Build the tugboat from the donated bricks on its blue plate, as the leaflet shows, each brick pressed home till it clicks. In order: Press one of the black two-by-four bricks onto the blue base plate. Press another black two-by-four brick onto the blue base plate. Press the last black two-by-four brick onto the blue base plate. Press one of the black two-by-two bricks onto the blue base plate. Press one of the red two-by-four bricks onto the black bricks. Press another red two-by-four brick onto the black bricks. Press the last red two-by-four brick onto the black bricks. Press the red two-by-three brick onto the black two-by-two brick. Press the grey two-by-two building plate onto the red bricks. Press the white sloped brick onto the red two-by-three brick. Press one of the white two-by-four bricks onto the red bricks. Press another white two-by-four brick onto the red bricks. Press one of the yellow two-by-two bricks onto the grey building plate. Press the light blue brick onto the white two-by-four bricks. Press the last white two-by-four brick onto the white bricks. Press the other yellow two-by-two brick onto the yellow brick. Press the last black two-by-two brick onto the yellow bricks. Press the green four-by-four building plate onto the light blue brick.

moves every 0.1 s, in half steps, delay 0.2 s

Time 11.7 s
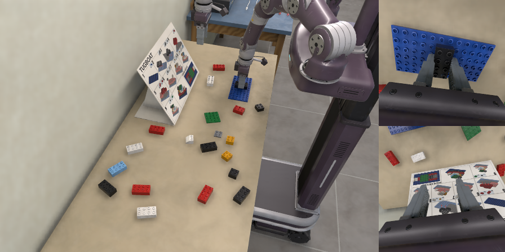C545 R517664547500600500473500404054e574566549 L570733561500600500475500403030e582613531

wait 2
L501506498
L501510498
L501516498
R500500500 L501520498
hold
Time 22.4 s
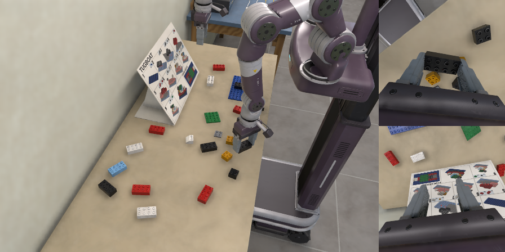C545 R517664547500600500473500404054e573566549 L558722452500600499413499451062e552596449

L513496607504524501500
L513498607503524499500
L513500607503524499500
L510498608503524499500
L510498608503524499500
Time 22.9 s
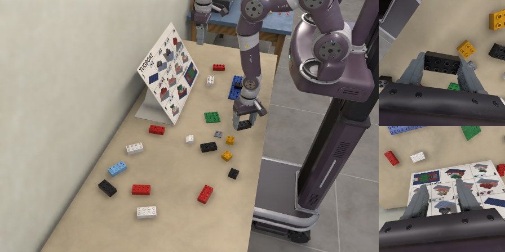C545 R517664547500600500473500404054e573566549 L561722481500600499404500471062e555595481

L513500607503524499500
L510500608503524499500
Re499502502 L510498608503524499500e533502573
L510500608502524501500e530504570
L511502606502524501500
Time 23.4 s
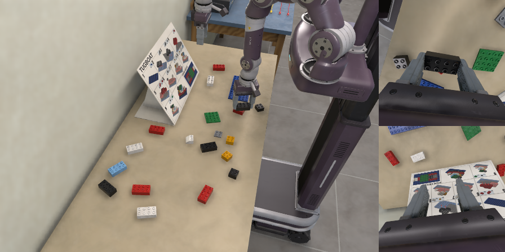C545 R517664547500600500473500404054e573566549 L564722510500600500400500493062e567595504

L511502606502524501500
L512502604502524501500
L512504602501522498500
L512508587501518498500
L509512569503516499500
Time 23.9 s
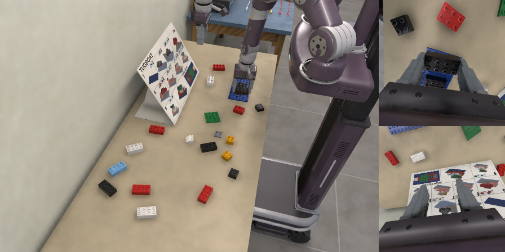C545 R517664547500600500473500404054e574566549 L566722538500600499401500515062e576598520

L504512544
L502512523502504501500
L503508509
hold
hold
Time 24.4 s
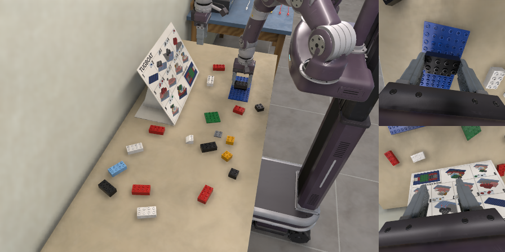C545 R517664547500600500473500404054e574566549 L568726552500600500403500525062e580605526

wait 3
L499498497
hold
hold
L501500498
hold
hold
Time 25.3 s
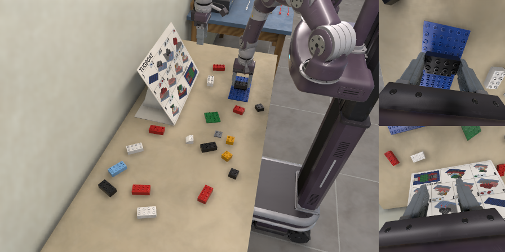C545 R517664547500600500473500404054e574566549 L568726552500600500403500525062e580605526

L501502498500502500500
L501506498
L500510500
L501512498
L501514498
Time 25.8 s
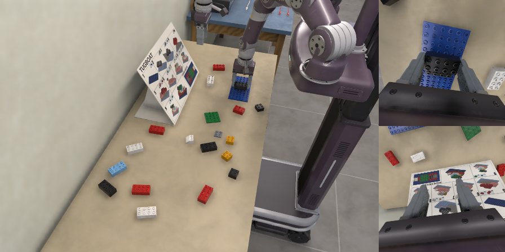C545 R517664547500600500473500404054e574566549 L568727552500600500403500525062e580606526

L502516501
L502516501
L503514502
L502510501
L501508498
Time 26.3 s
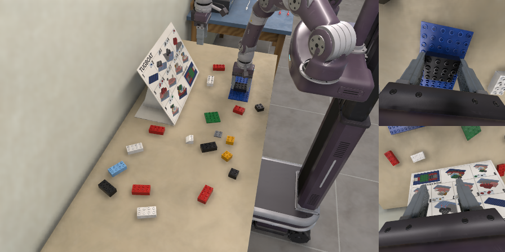C545 R517664547500600500473500404054e574566549 L568731552500600500403500525062e580610527

hold
hold
L501500498
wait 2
L501506498
L501512498
L501516498
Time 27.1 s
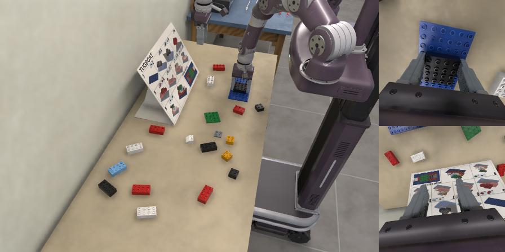C545 R517664547500600500473500404054e574566549 L568733552500600500403500525062e580612527

L501518498
L501518498
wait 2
L501510498
L501506498
L501502498
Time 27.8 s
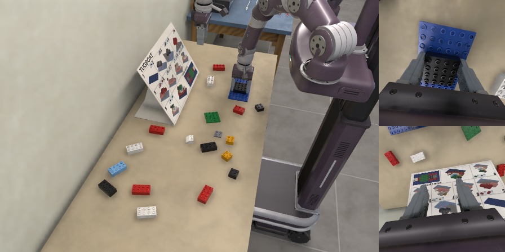C545 R517664547500600500473500404054e573566549 L568734552500600500403500525062e579613527

L501500498500500500510
hold
hold
L503496499
hold
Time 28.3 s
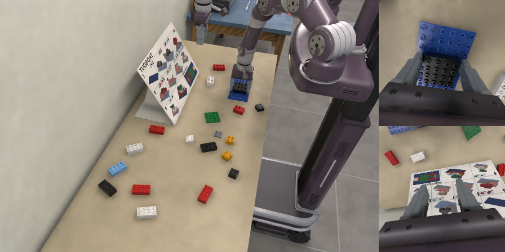C545 R517664548500600500473500404054e574566549 L568734552500600500403500525072e579613527

hold
hold
L501484498
L501468496
L493458481500498500500
L484458463500494500500
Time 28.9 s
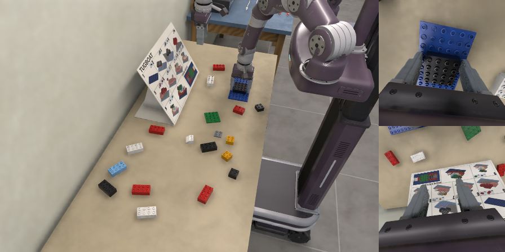C545 R517664548500600500473500404054e574566549 L568733553500600500403500525072e580612527

L472466438500490500500
L463478418500488500513
L459486406500486500500
L457492402500484500500
L457494402497484501500
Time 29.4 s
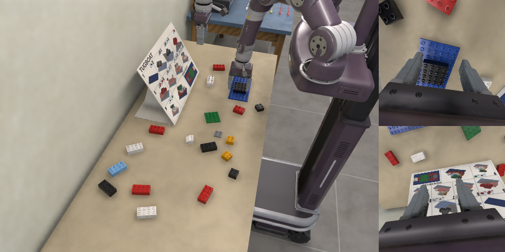C545 R517664547500600500473500404054e574566549 L562724540500600501402500519081e574600520

L456496404497484501500
L456496404499484502500
L457498402500484500500
L458498405500484500500
L456500404500484500500
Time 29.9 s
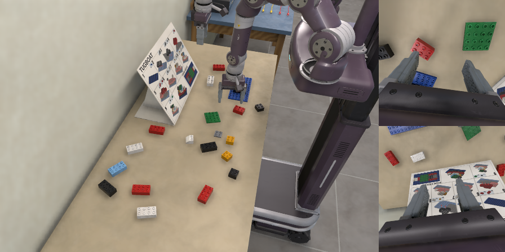C545 R517664547500600500473500404054e574566549 L549722512500600501400500503085e557596501

Re496502499 L459500403500486500500e462502417
L458498405500486500500e466502415
L456498404500484500500e467504416
Re500502500 L458500405500484500500e473506415
L458502407500484500500
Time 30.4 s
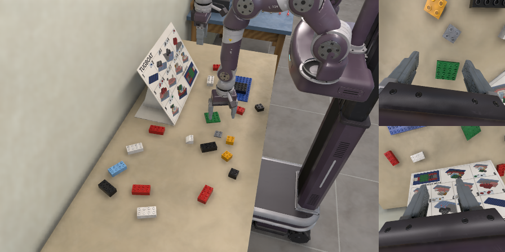C545 R517664547500600500473500404054e574566549 L538722488500600500400500491085e549596484

L461504411500486500500
L468510426499488502500
L476512443497490501500
L486514464497494501500
L492514483
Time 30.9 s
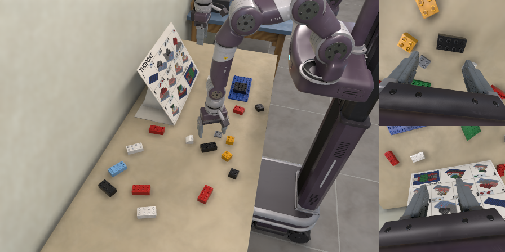C545 R517664547500600500473500404054e574566549 L527723465500600501403501477085e544598463

hold
hold
hold
hold
hold
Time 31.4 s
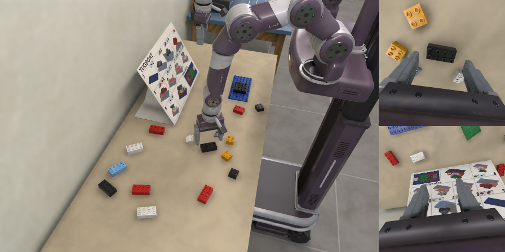C545 R517664547500600500473500404054e574566549 L524726460500600500403500475085e542601460

hold
hold
L503498502
hold
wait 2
L504516498
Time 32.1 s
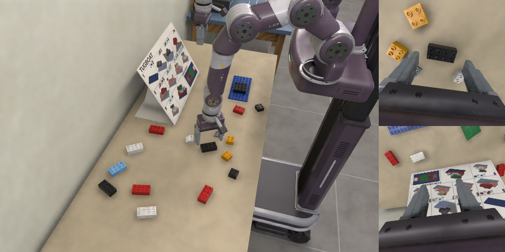C545 R517664547500600500473500404054e574566549 L525726460500600500403500475085e542601460

L505534496
L504540498
L503534499
L502522501
L502510501499502502466
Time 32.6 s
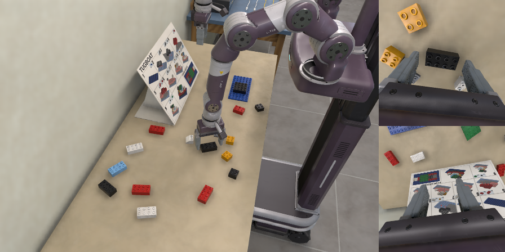C545 R517664547500600500473500404054e574566549 L525733459500600500403501475085e541607459

L502502501
L502500501
hold
hold
hold
hold
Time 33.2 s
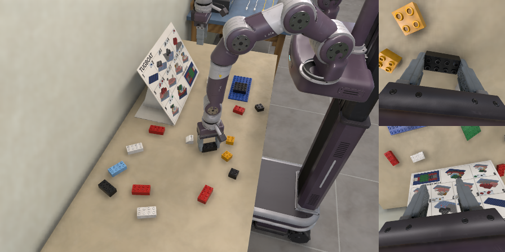C545 R517664547500600500473500404054e574566549 L525736459500600500403500476062e541610460

L502482501
L503464502
L510452514500502500500
L518450531501504498500
L529460558501510498500
L539472582500514500500
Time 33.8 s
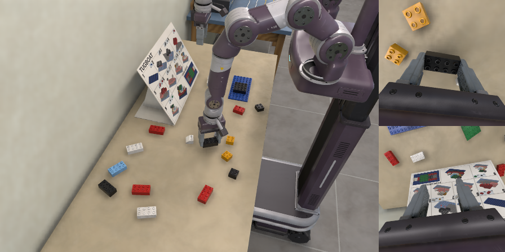C545 R517664547500600500473500404054e574566549 L526728461499600500403499477062e542604461

L547484596500516500500
Re499500502 L549490600501518498500e537492582
L551492601500518500500e546496583
L549494600500518500500e546498583
L548496601500518500500
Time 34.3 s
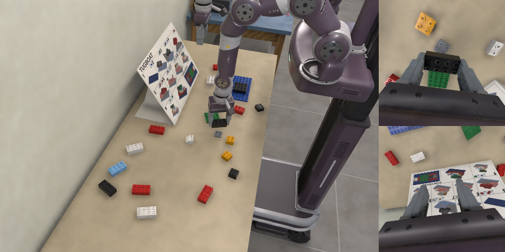C545 R517664547500600500473500404054e574566549 L537723484500600500400500490062e547597478

L548496601500518500500
L549498600500516500500
L549498600500516500500
L549498603501518498500
L549500603501518498500
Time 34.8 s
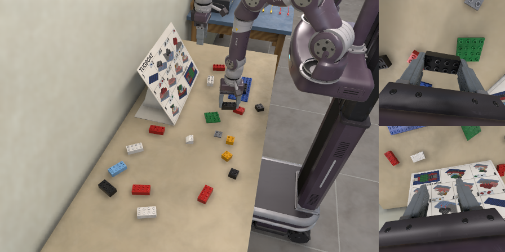C545 R517664547500600500473500404054e573566549 L550722511499600500400499506062e560596500

L550502598501516498500
L548504594503516499500
L541508580503514499500
L531512562501512498500
L521514538
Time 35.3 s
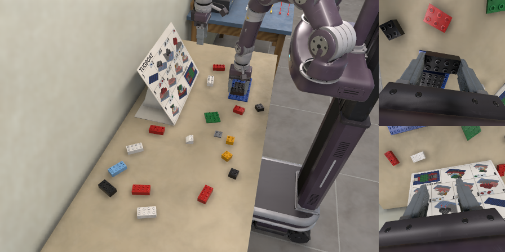C545 R517664547500600500473500404054e573566549 L562723537500600500402500521062e573599517

L511514519
L504508508502502501500
hold
hold
L501500498
